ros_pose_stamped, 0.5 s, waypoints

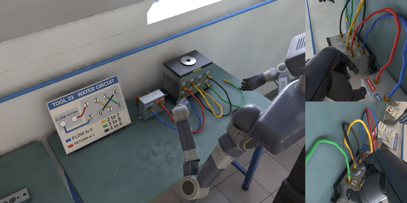R 497 -319 120, 81 3 -58, -12 99 -12, 18, tips 15 23 124, 15 71 126, 6 43 74, -10 40 66, -21 39 60. L 516 178 178, 81 6 -58, 0 99 12, 18, tips 15 -23 124, 16 -70 126, 6 -43 74, -10 -40 66, -22 -39 60. Base. Camera -330 898 1220, 61 -42 -67, -57 -82 0
right_pose: {position: {x: 0.4968, y: -0.3194, z: 0.1200}, orientation: {x: -0.083, y: 0.885, z: -0.025, w: 0.457}}
right_gripper: {position: 0.0184}
right_thumb: {thumb_x: 0.0148, thumb_y: 0.0233, thumb_z: 0.1240}
right_index: {index_x: 0.0152, index_y: 0.0705, index_z: 0.1255}
right_middle: {middle_x: 0.0063, middle_y: 0.0429, middle_z: 0.0742}
right_ring: {ring_x: -0.0098, ring_y: 0.0399, ring_z: 0.0659}
right_little: {little_x: -0.0211, little_y: 0.0387, little_z: 0.0597}
left_pose: {position: {x: 0.5158, y: 0.1779, z: 0.1777}, orientation: {x: 0.029, y: 0.888, z: 0.051, w: 0.456}}
left_gripper: {position: 0.0182}
left_thumb: {thumb_x: 0.0152, thumb_y: -0.0234, thumb_z: 0.1239}
left_index: {index_x: 0.0156, index_y: -0.0700, index_z: 0.1255}
left_middle: {middle_x: 0.0064, middle_y: -0.0432, middle_z: 0.0743}
left_ring: {ring_x: -0.0102, ring_y: -0.0400, ring_z: 0.0662}
left_little: {little_x: -0.0217, little_y: -0.0386, little_z: 0.0599}
base: {forward: 0.0000, left: 0.0000, turn_left: 0.000}

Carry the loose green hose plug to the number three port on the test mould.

right_pose: {position: {x: 0.4968, y: -0.3206, z: 0.1196}, orientation: {x: -0.083, y: 0.885, z: -0.025, w: 0.457}}
right_gripper: {position: 0.0185}
right_thumb: {thumb_x: 0.0150, thumb_y: 0.0238, thumb_z: 0.1240}
right_index: {index_x: 0.0157, index_y: 0.0700, index_z: 0.1252}
right_middle: {middle_x: 0.0063, middle_y: 0.0432, middle_z: 0.0739}
right_ring: {ring_x: -0.0098, ring_y: 0.0399, ring_z: 0.0658}
right_little: {little_x: -0.0213, little_y: 0.0391, little_z: 0.0594}
left_pose: {position: {x: 0.5157, y: 0.1765, z: 0.1779}, orientation: {x: 0.029, y: 0.888, z: 0.051, w: 0.456}}
left_gripper: {position: 0.0184}
left_thumb: {thumb_x: 0.0151, thumb_y: -0.0235, thumb_z: 0.1239}
left_index: {index_x: 0.0155, index_y: -0.0698, index_z: 0.1255}
left_middle: {middle_x: 0.0064, middle_y: -0.0435, middle_z: 0.0742}
left_ring: {ring_x: -0.0103, ring_y: -0.0400, ring_z: 0.0659}
left_little: {little_x: -0.0214, little_y: -0.0386, little_z: 0.0599}
base: {forward: 0.0010, left: -0.0725, turn_left: 0.000}
